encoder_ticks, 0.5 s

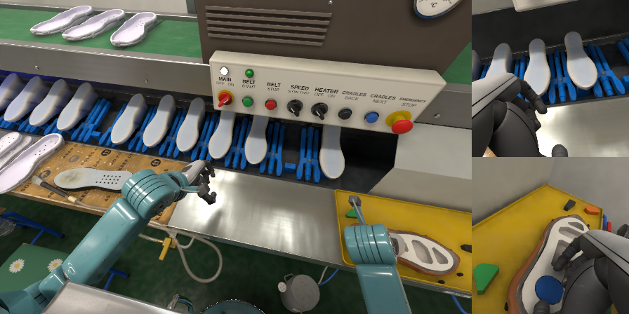R joints -1 9 -14 122 -34 -99 104, 399 -297 28, 37 4 -93, 2 -100 -3, 29, tips 16 17 107, 16 77 107, 6 43 69. L joints 5 23 -22 135 8 -77 63, 426 134 110, 15 -48 -87, -95 -31 0, 31, tips 16 -15 107, 16 -78 108, 7 -43 74. Torso joints 289. Base. Head 12 50. Camera 151 16 587, 63 13 -77, 21 -98 0
2040,2152,1883,3432,1666,918,3233,29,16,17,107,16,77,107,6,43,69,2110,2313,1802,3578,2143,1171,2761,31,16,-15,107,16,-78,108,7,-43,74,289,0,0,2048,2186,2616

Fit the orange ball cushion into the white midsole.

2010,2241,1980,3493,1799,942,3139,29,16,16,107,16,78,107,6,43,74,2109,2313,1801,3577,2142,1173,2761,31,16,-15,107,16,-78,108,7,-44,73,290,0,0,2048,2185,2616
